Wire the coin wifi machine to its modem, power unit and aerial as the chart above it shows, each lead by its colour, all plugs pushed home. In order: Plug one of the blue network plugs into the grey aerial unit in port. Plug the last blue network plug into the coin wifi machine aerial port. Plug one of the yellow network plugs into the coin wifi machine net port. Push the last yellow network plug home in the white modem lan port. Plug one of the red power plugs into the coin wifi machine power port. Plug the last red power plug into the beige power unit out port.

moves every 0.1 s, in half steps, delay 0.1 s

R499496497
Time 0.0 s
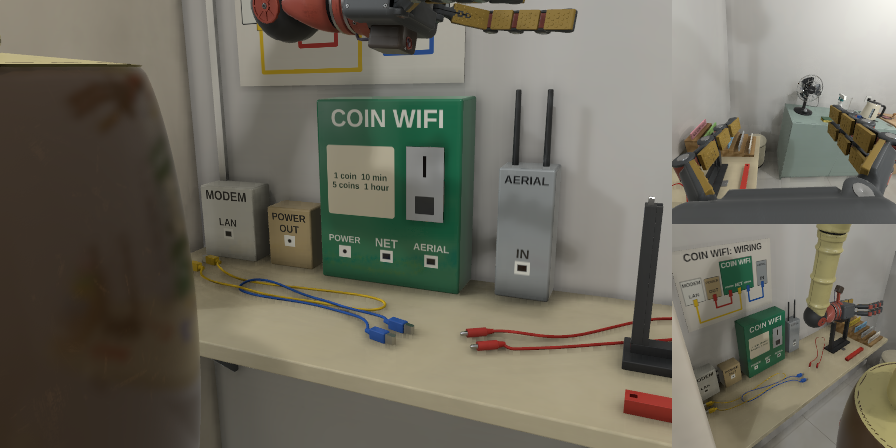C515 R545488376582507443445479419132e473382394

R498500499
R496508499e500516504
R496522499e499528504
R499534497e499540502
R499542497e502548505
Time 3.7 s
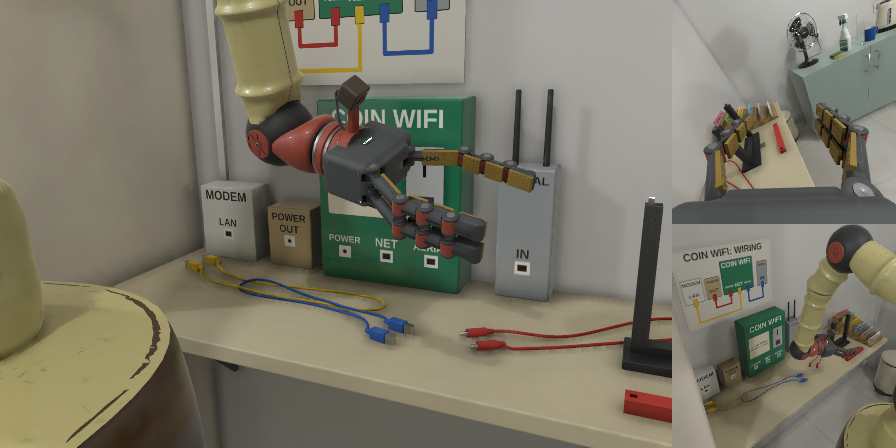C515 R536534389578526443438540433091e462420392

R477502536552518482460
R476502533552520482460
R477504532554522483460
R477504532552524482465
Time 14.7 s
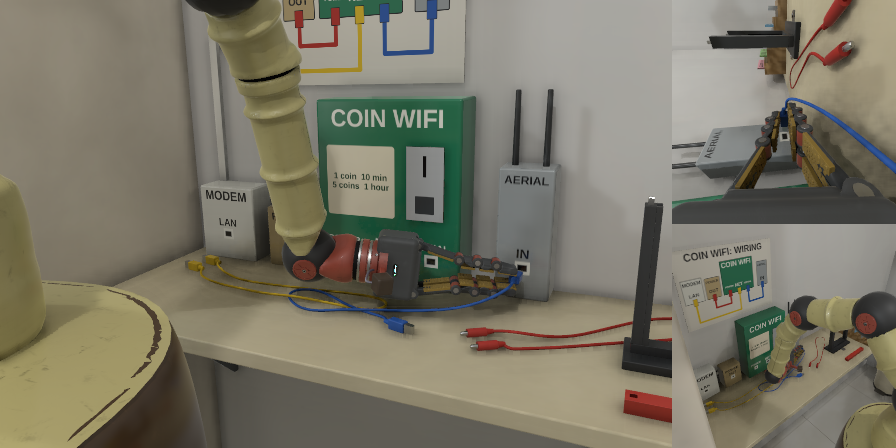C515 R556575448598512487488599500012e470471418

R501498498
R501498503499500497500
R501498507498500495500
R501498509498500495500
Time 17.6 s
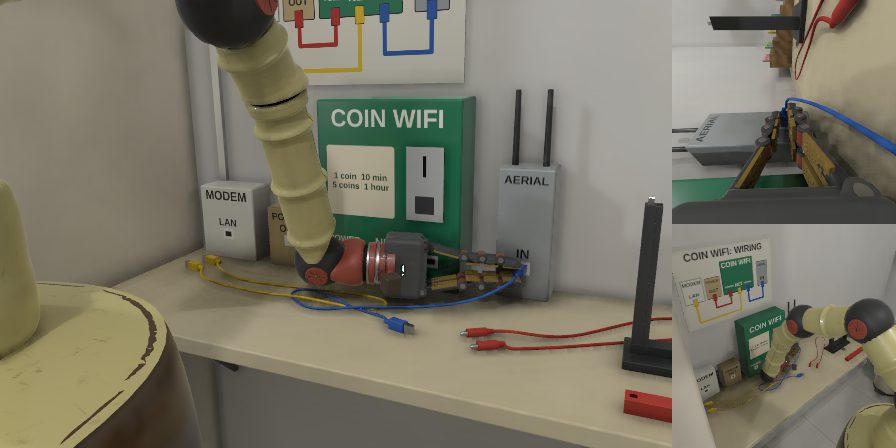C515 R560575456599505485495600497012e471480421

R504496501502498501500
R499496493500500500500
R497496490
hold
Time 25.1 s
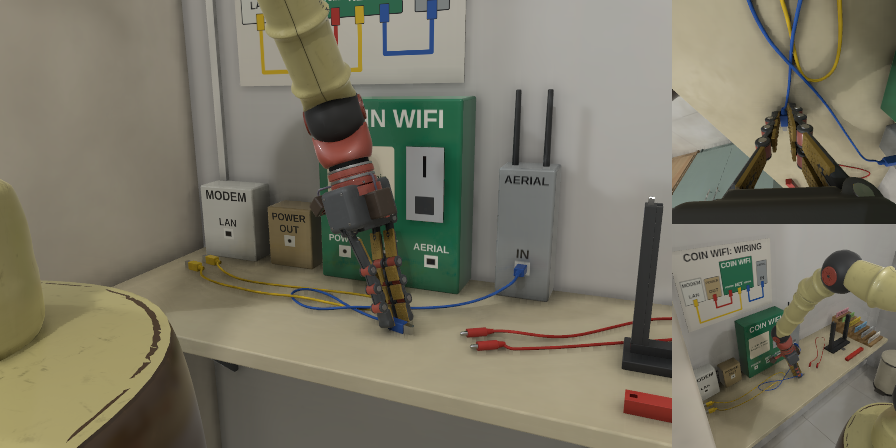C515 R516582438524594477569500572012e465436395

R500434504491472490500
R500448504483456484500
R504462512476448480500
R505470515474446479500
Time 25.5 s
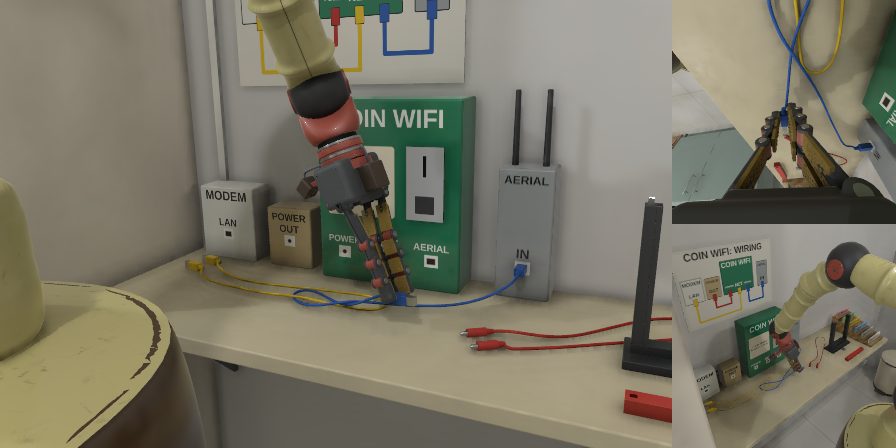C515 R516571438534591477555501584012e460430391

R505478515471446480500
R506480513469448481500
R507484516465450480500
R507488516464452481500
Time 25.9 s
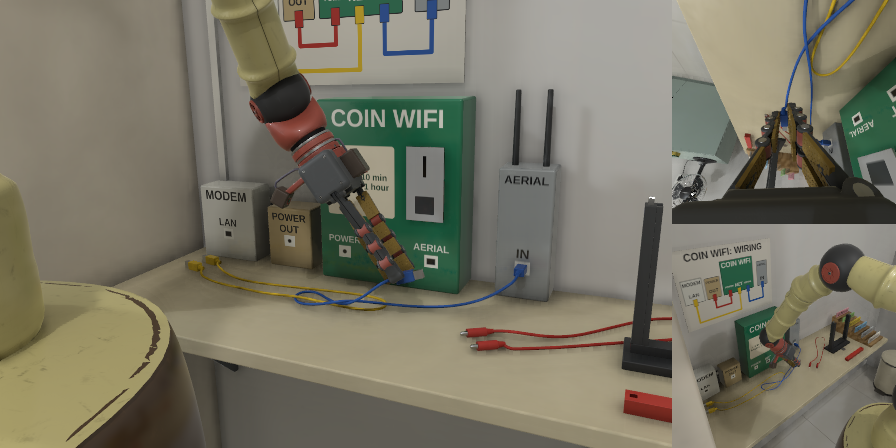C515 R517567441555580477520514597012e454431394

R506492517462454481500
R506494517460456482500
R506498517456458480500
R506500517454460480500
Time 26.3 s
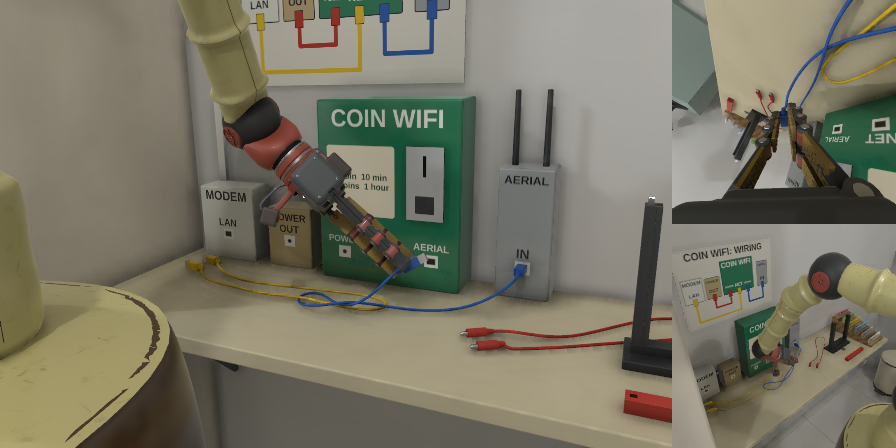C515 R519565446574564478489544589012e450437402

R508502518454462480500
R508504518452466479500
R508506518450468480500
R508510518449470477500
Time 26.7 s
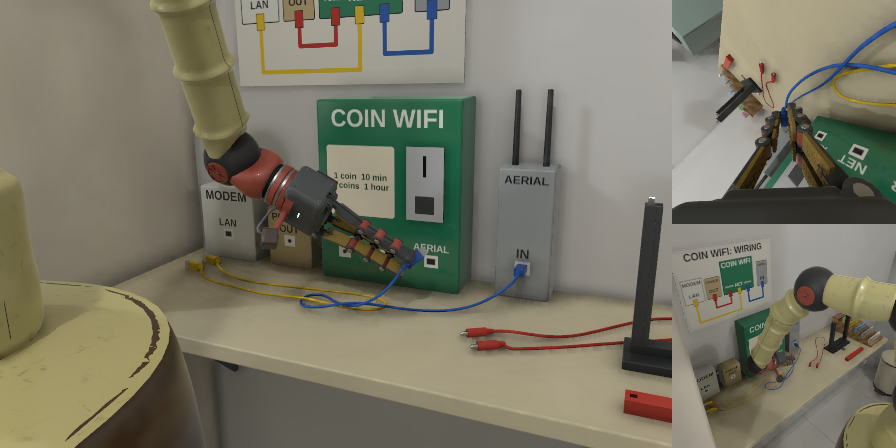C515 R520566449586548480477570568012e448444408

R510514519449474477500
R508518518449476477500
R508518518451480478500
R509520516455484478500
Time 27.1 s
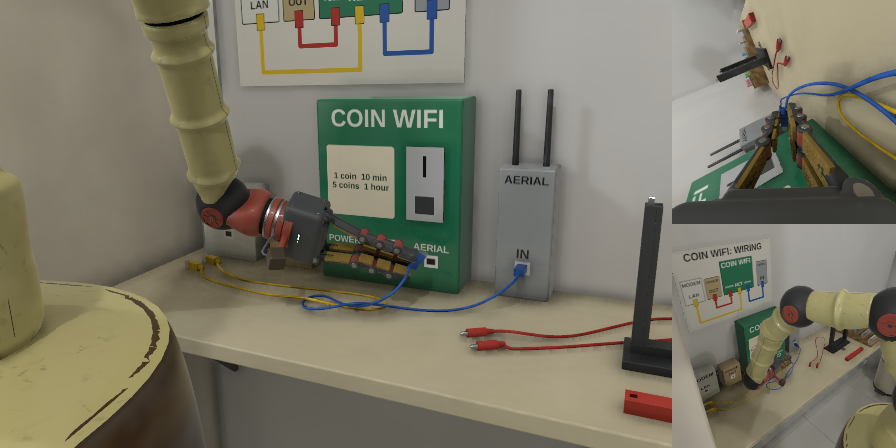C515 R522569454595527484479592532012e447457417

R507522514466488482500
R506524513478492489500
R504514506489496496500
hold
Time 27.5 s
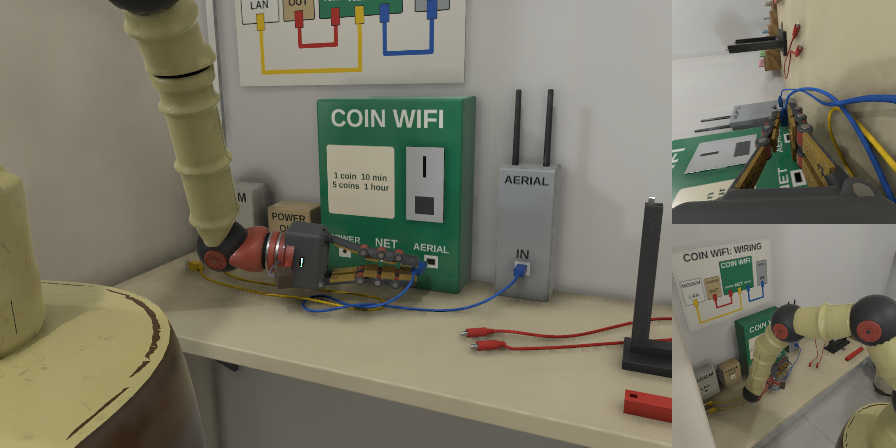C515 R523574458599511487489599506012e447471423

hold
hold
hold
hold
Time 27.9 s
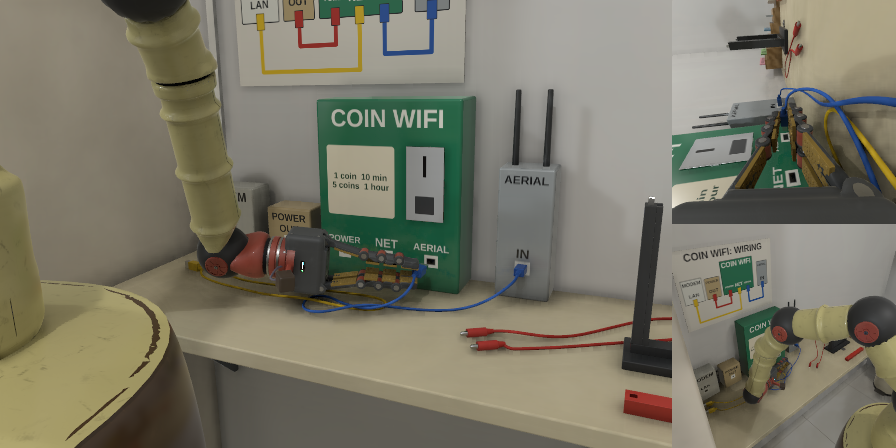C515 R523575458599510488490599504012e447472424

R502498501
R504498506497500497500
R505498509495500496500
R505498509493500495500
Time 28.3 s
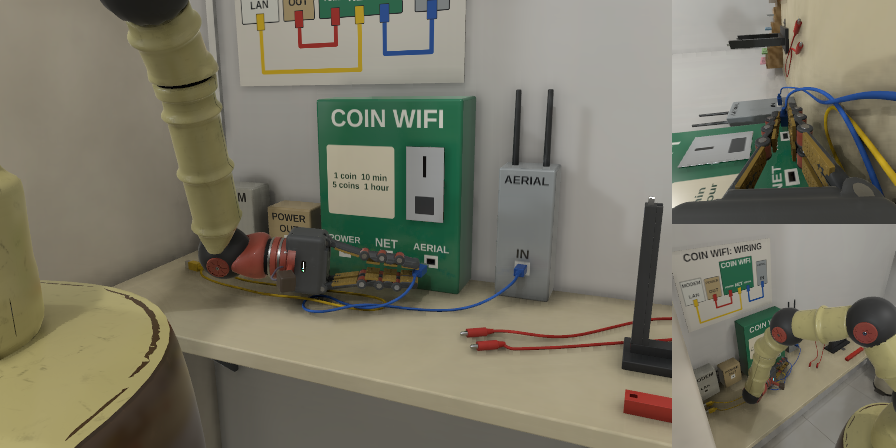C515 R524575459599509487491600503012e447473424

R503498508493500495500
R503498508496500494500
R506498507497500497500
R508498507
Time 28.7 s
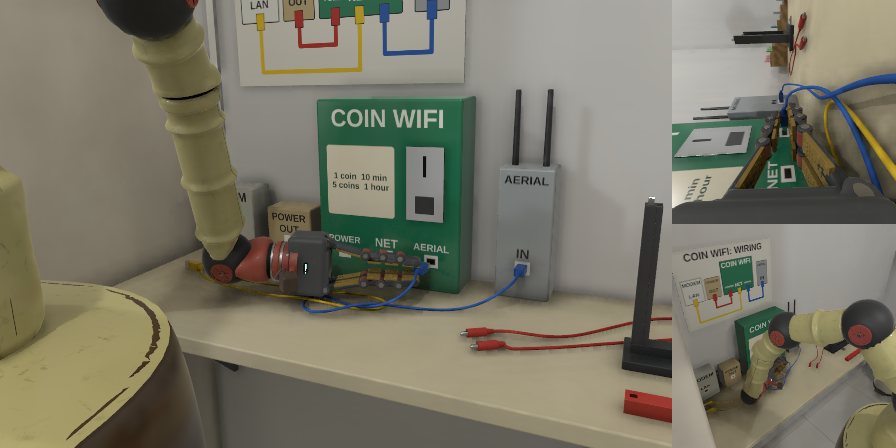C515 R525575462599505487495600499012e448477426

R507496509
R506496507
R505496504
R506498502
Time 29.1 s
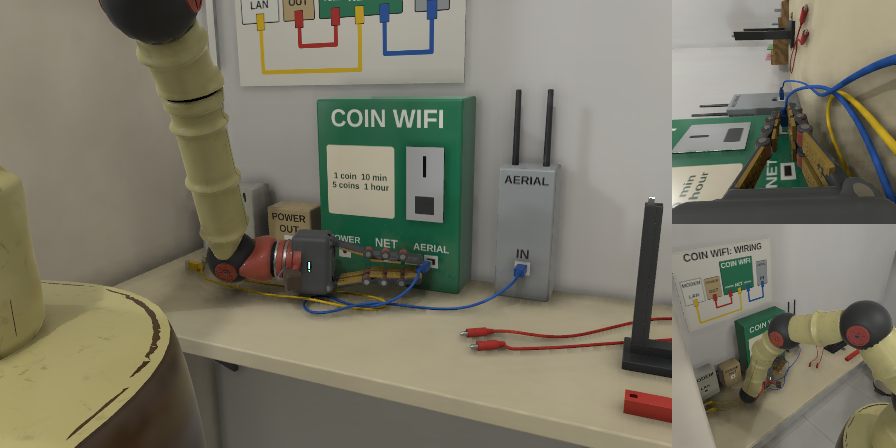C515 R526575463599505487495600499012e448477426

R506498502
R506496502
R506496502
R506496502
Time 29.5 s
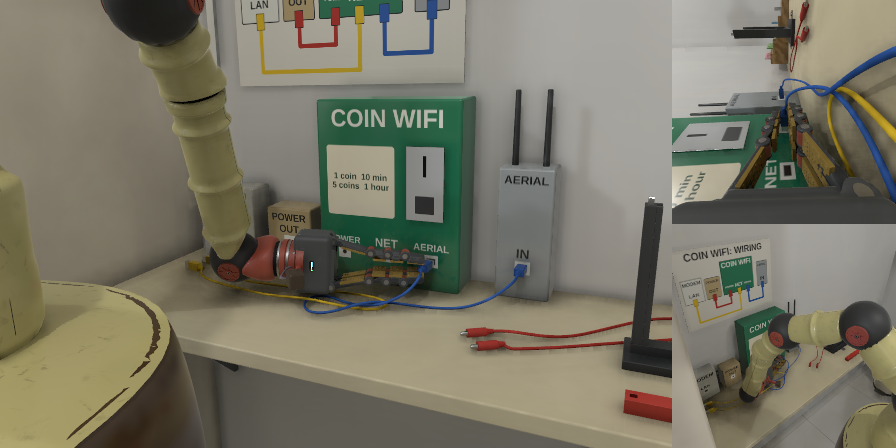C515 R527575464599505487495600499012e449478427

R505498504
hold
hold
R508498507
